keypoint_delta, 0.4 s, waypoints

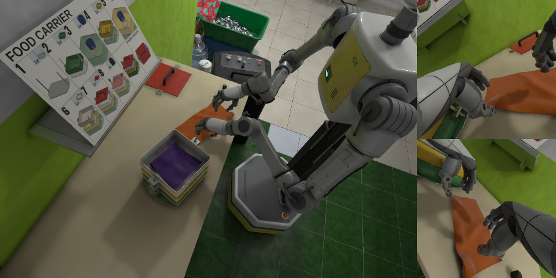R 198 929 794, -21 98 -1, -97 -21 -11, 49, tips 13 18 134, 25 83 135, 7 83 135, -11 84 131. L 118 928 647, -23 96 18, 94 27 -23, 49, tips 13 -19 134, 25 -83 136, 6 -83 135, -11 -83 131. Base. Camera 1817, 11 83 54, 99 -14 0

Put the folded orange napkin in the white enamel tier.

R446501508528497511537510451t500500499i500500500m500500500r500500500 L511501527517499515502510468t500500500i500500500m500500500r500500500 B500500500
